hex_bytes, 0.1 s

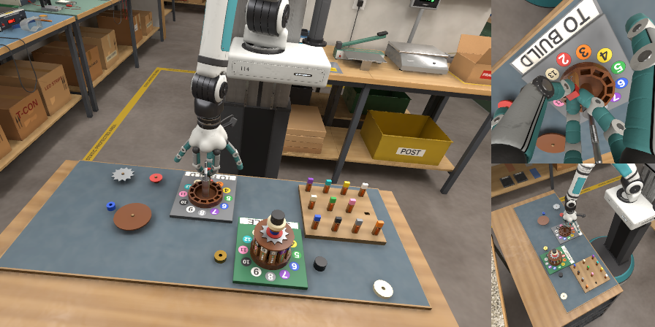R -61 548 683, 0 100 0, -5 0 -100, 6, tips 0 -11 146, 89 -29 145, 6 9 146, -6 9 146, -96 -31 143. Base. Camera 639, 5 60 80, 100 -8 0

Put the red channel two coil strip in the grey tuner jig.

8057FF80F800800800FFF8007D881A8008008008128168127EF815811800800800800800800
